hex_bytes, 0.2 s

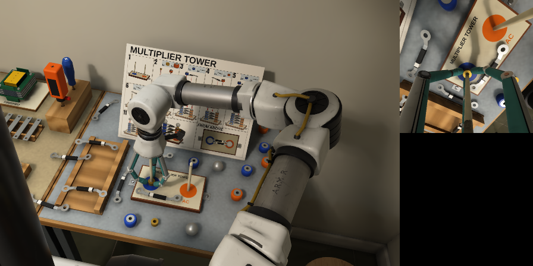R -67 840 573, 0 100 0, -17 0 -99, 19, tips 0 -14 200, 15 9 200, -13 8 200. Base. Camera 870, 6 74 67, 100 -9 0

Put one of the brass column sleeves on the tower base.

8037FB64780F80E781D1E80079E80084A8298017AF82F801800800800
